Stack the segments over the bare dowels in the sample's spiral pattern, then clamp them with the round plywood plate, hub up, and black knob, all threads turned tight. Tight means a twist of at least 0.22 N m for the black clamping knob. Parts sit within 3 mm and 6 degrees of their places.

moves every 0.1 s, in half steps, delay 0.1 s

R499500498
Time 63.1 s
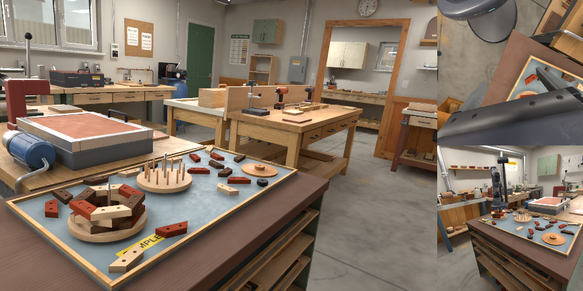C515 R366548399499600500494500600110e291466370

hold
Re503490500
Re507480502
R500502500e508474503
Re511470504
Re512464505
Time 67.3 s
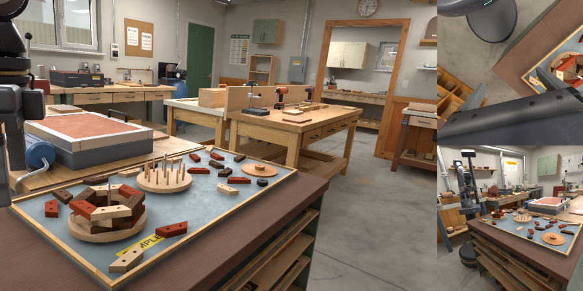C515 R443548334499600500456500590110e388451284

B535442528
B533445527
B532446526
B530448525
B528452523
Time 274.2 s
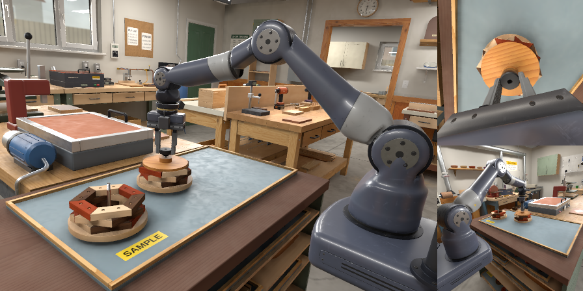C515 R465577477500600499600500494038e535491438

hold
R503502500500546500500
R503502500500592500500
R503502500500608500500
R503502500498610501500
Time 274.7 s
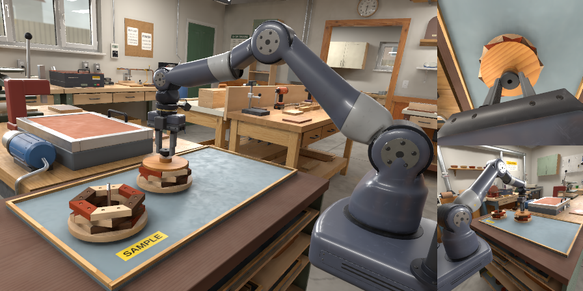C515 R465577477500600499583500444038e535491438

R503502500498610501500
R504502502498612501500
R504502502498612501500
R506502500500610500500
R504500499500610500500
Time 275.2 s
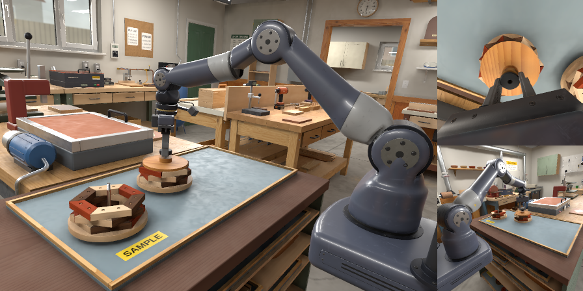C515 R465578478499600500495500400038e535491438

R504500499498610501500
R504500499498610501500
R504500499500610503500
R504500499500610503500
R504500499498610501500
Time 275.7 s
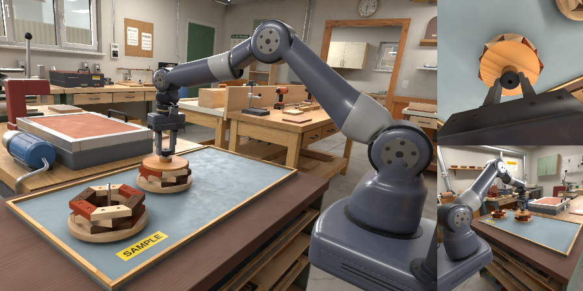C515 R465578478500600501412500453038e535491438

R503500497498610501500
R503500497498610501500
R503500497498610501500
R503500497500610503500
R503500497500608503500
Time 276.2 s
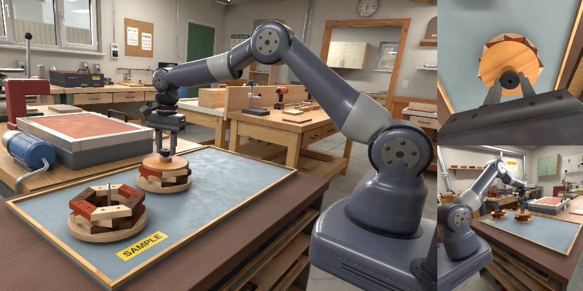C515 R466578478502600501415501552038e534491438

R503500497500610503500
R500500497500612503500
R500500497500610503500
R500500497501608504500
R502500499501600504500
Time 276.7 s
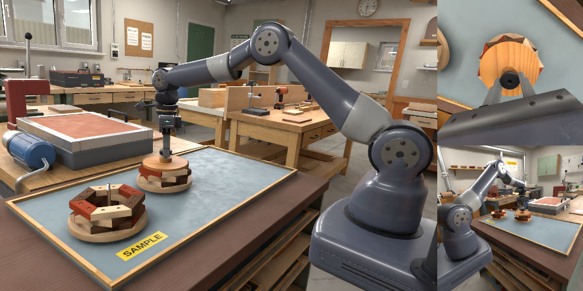C515 R466578477502600500501500600038e534492438

R502500499501564502500
hold
R500500500501504502500
hold
hold
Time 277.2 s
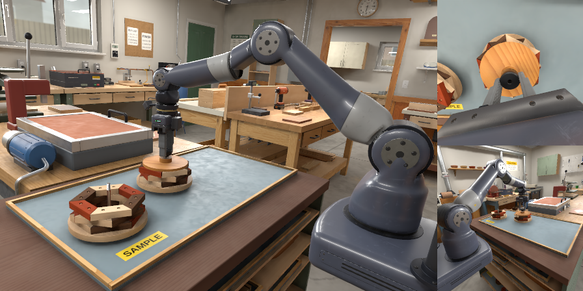C515 R466578477501600500529500596038e534491438

R500500500500500500510
R500500500500500500509
R500500500501498502500
hold
hold
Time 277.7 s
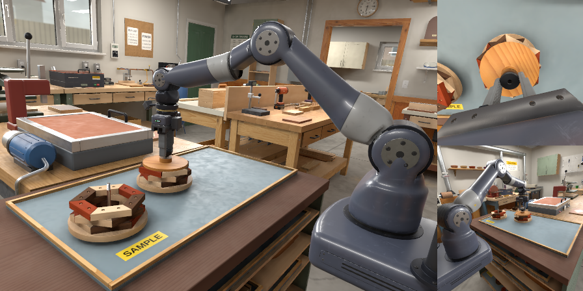C515 R466578477501600500529500596041e534492438

hold
R503498500500492500500
R503498500500456500500
R503498500500416500500
R503496500500396500500
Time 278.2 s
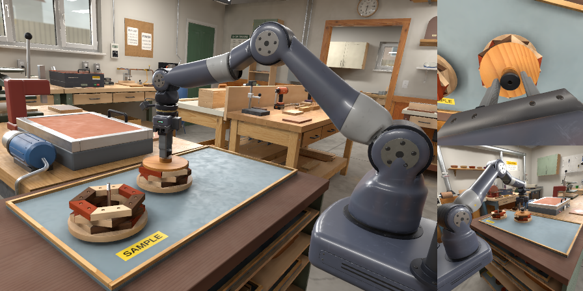C515 R465578477501600500487500599047e534492438

R503496500500394500500
R503498500501392502500
R503498500500392500500
R503498500502394499500
R502498499500394500500
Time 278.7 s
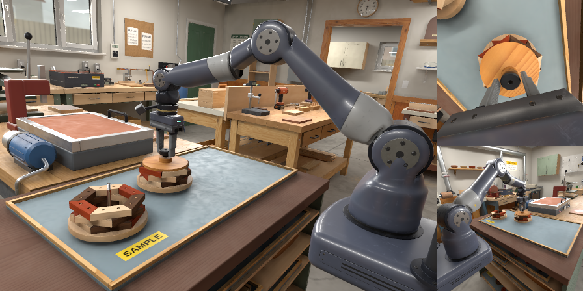C515 R465578478501600501413500550047e535491438

R502498499500394500500
R503498500500394500500
R503498500500394500500
R503498500500394500500
R503498500502392499500
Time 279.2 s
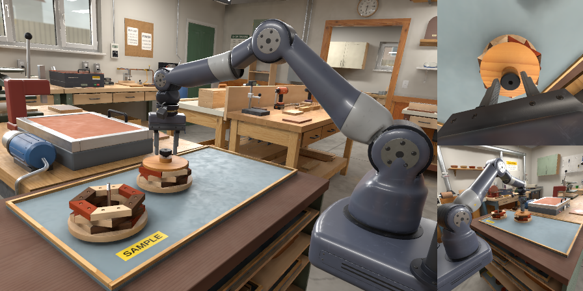C515 R465578477499600500411500454047e535490438

R503498500502394499500
R502498499500394500500
R502498499500394500500
R503498500500394500500
R503498500500394500500
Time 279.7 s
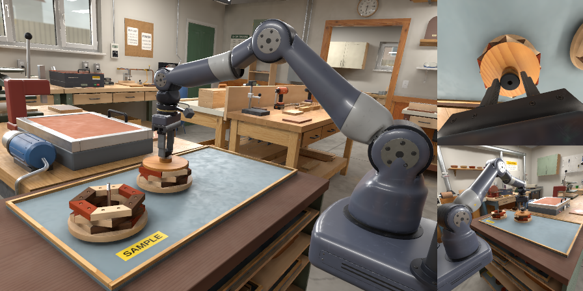C515 R465578477499600500492500400047e535490438

R503498500500394500500
R503498500502394499500
R503498500502394499500
R502496499500394500500
R502496499500394500500
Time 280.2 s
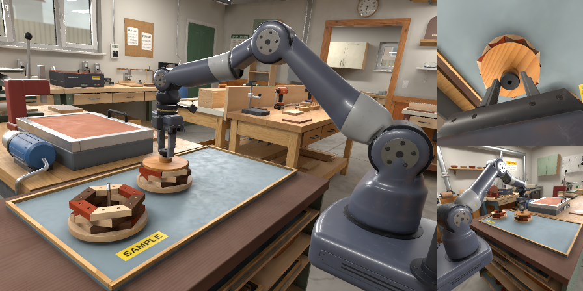C515 R465577477500600499586500448047e535491438

R503498500500394500500
R503498500500394500500
R503498500500394500500
R503498500501394502500
R503498500501400502500
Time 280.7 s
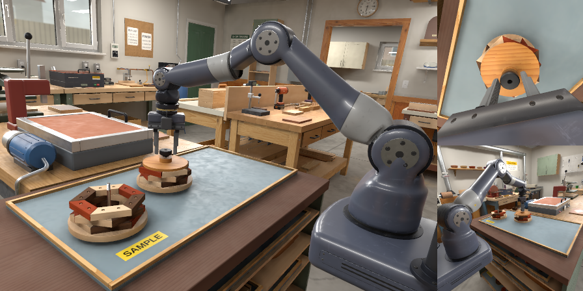C515 R465577477500600499590500544047e535491438

R503496500500438500500
R503498500500480500500
hold
R503498500500500500460
R502498499500500500460
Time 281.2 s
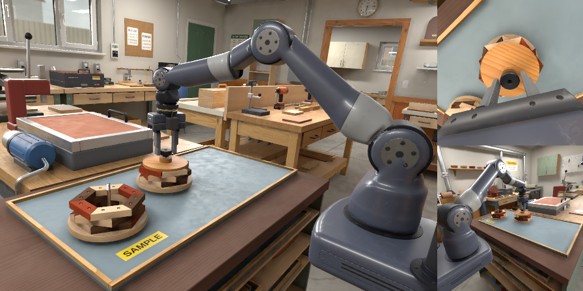C515 R465577477501600499580500560040e535491438

R502498499500500500460
R503498500500500500490
R503498500500508500490
R503498500500546500490
R503498500500586500500
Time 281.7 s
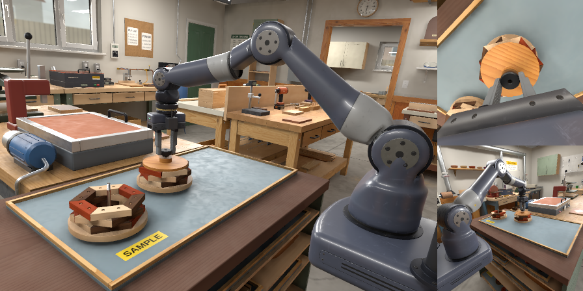C515 R465577477501600499588500548039e534491438

R503498500500602500500
R503498500500606500500
R503498500500606500500
R503498500500608503500
R503498500500606503500
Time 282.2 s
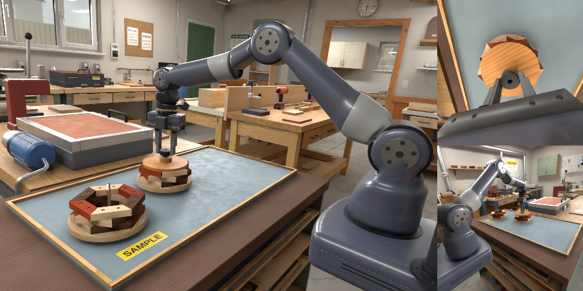C515 R465577477500600499588500452039e535491438

R503498500500606500500
R503498500500606500500
R504498499500606500500
R504498499500606500500
R504498499498608501500
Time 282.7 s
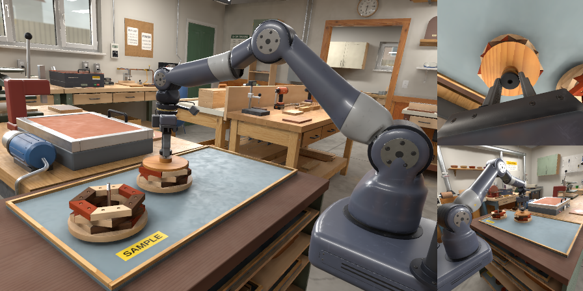C515 R465577477499600500497500400039e535490438

R504498499498606501500
R504498499500606500500
R504498499500606500500
R504498499498606501500
R504498499498606501500
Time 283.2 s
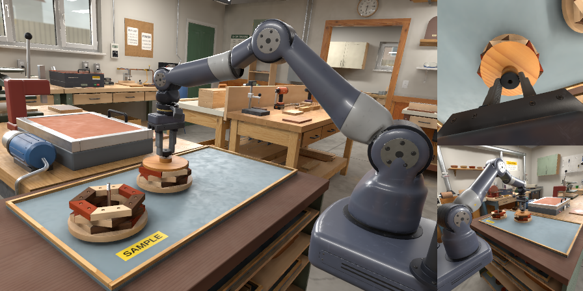C515 R465577478500600501419500441039e535490438

R504498499498606501500
R504498499498606501500
R503498497500606503500
R503500497500606503500
R503500497500608503500
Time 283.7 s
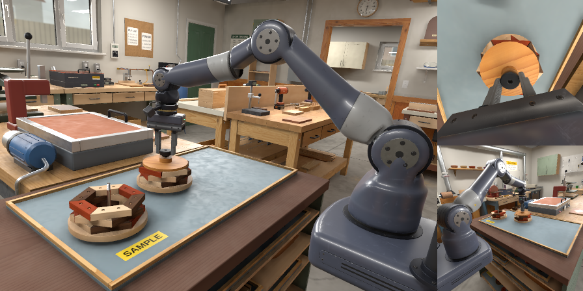C515 R465577478501600501407500536039e535491438

R503500497500606503500
R503500497500606503500
R503500497498606501500
R503500497500606500500
R502500499500606500500
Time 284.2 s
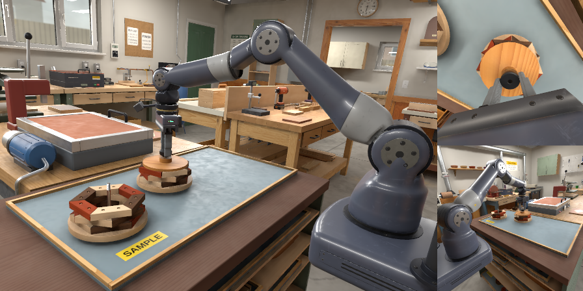C515 R465578478501600500481500598039e534491438

R502500499498598501500
R502500499500562500500
R502500499500522500500
hold
hold
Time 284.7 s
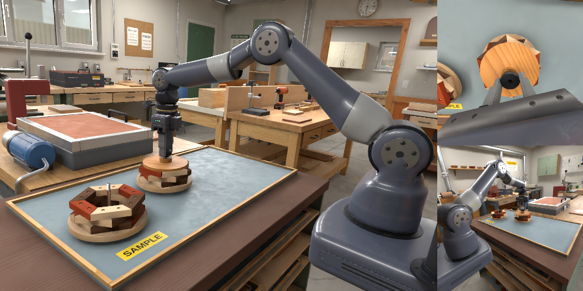C515 R465578477502600500528500596039e534492438

R503500500500500500510
R503500500500500500509
R503498500
hold
R503496500501476502500
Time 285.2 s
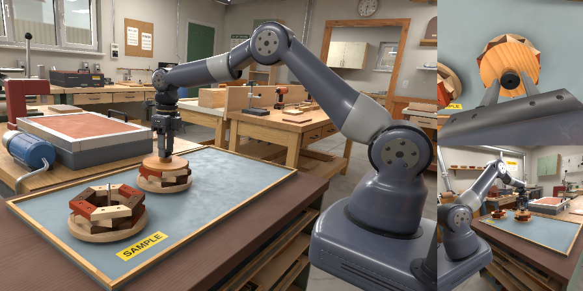C515 R466578477502600500528500596048e534492438

R503498500500434500500
R502498499500404500500
R502498499500396500500
R503498500500394500500
R503498500500394500500
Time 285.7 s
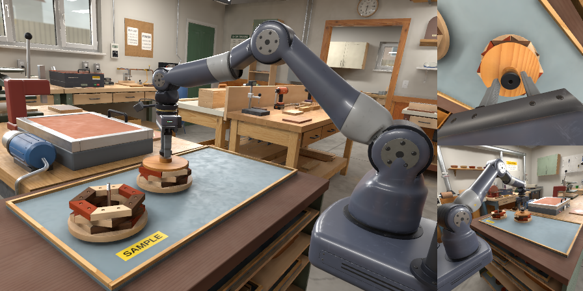C515 R465578477501600501448500586048e534491438

R503498500500392500500
R503498500500394500500
R503498500502396499500
R501498502502394499500
R502498499500394500500
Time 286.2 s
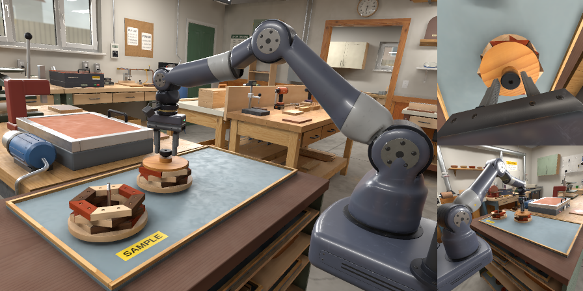C515 R465578477500600501400500491048e535490438

R503500500500394500500
R503498500500396500500
R503498500500394500500
R503498500500394500500
R502498499502396499500
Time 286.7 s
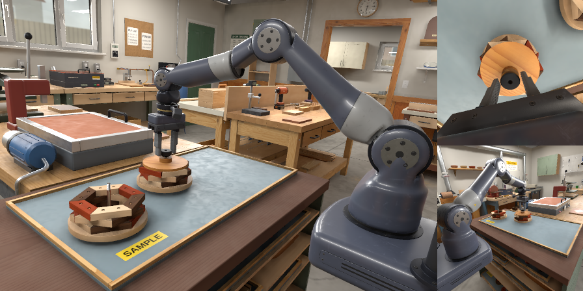C515 R465578477499600500445499416048e535490438

R502498499502394499500
R502500499500394500500
R503500500500394500500
R503498500502394499500
R503496500502394499500
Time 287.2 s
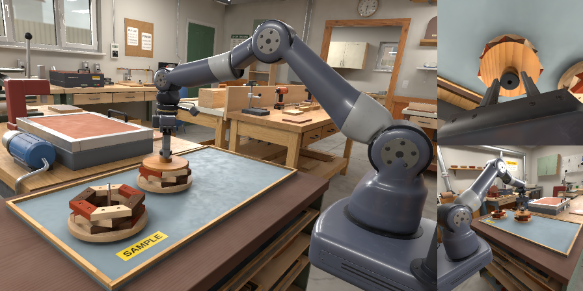C515 R465578477499600499541500409048e535491438

R503498500500392500500
R503498500500394500500
R503498500500394500500
R504498499500394500500
R504498499500394500500
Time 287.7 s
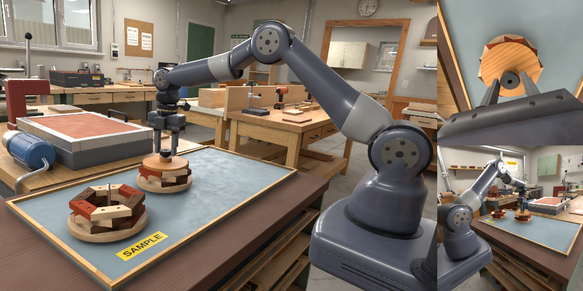C515 R465578477500600499599500486048e535491438

R503498500502394499500
R503498500502394499500
R502498499500418500500
R502498499500460503500
hold
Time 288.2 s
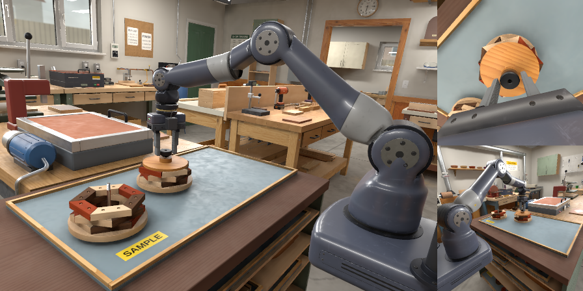C515 R465578477501600499581500559048e535491438

R503498500500500500500
R503498500500500500460
R503498500500500500460
R503498500500500500460
R503498500500500500490
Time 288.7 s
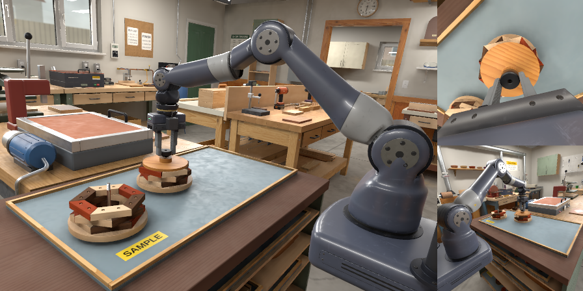C515 R465578477501600499580500560039e535491438

R503498500500524500490
R503498500500568500490
R503498500500596500500
R503498500500604500500
R503498500498606501500
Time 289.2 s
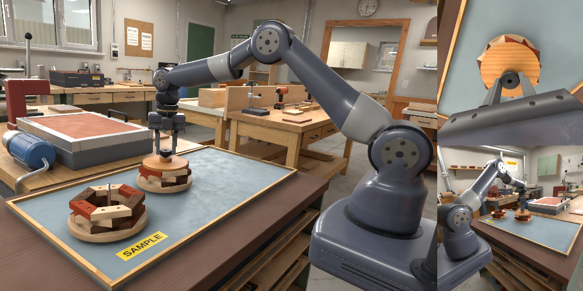C515 R465578477500600499600500501039e535491438

R503498500498606501500
R503498500498608501500
R503498500500606500500
R503498500500606500500
R504498502498606501500
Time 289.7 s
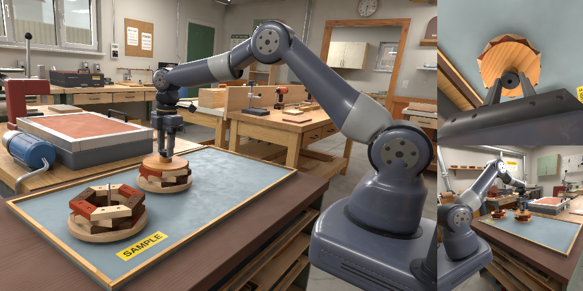C515 R465578477500600499554500416039e535491438

R506498500500606503500
R506498500500606500500
R504498499500608500500
R504498499500606500500
R504498499500604500500
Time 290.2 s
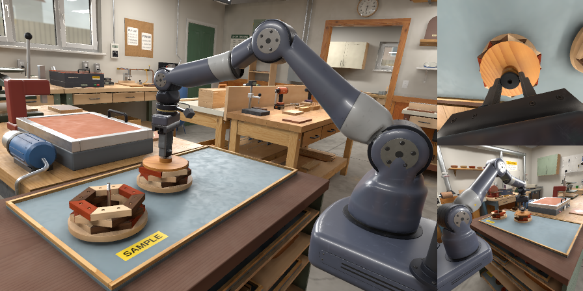C515 R465578478499600501458500409039e535490438

R504498499498606501500
R504498499498606501500
R504498499498606501500
R503498497498606501500
R503498497498606501500
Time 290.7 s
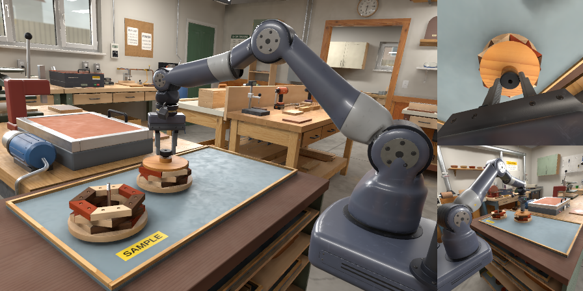C515 R465578478500600502401501487039e535491438

R503498497498606501500
R503500497500606503500
R503500497500606503500
R503500497500606503500
R503498497500606503500
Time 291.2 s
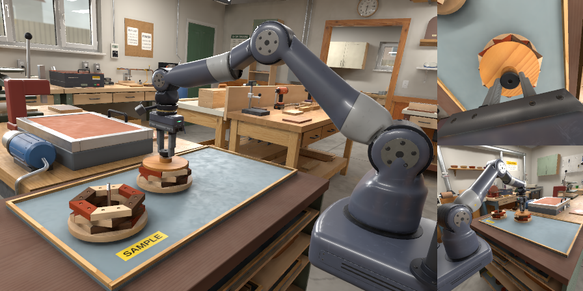C515 R466578478502600501436501577039e534491438

R502498499500608503500
R502500499500608503500
R502500499501606502500
R502498499501582502500
R502498499501538502500
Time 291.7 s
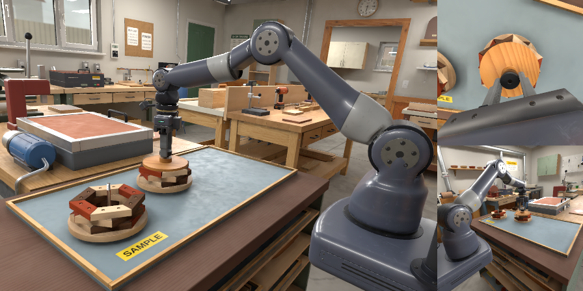C515 R466578477501600500524500597039e534491438

hold
R502498499500502500500
hold
hold
R502498499500500500510
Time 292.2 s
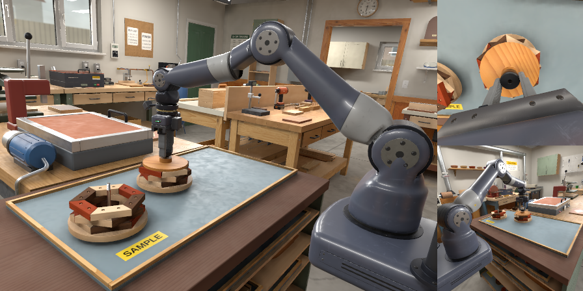C515 R466578477501600500529500596039e534491438

R502498499500500500508
hold
hold
R504500502500476500500
R503500500500432500500
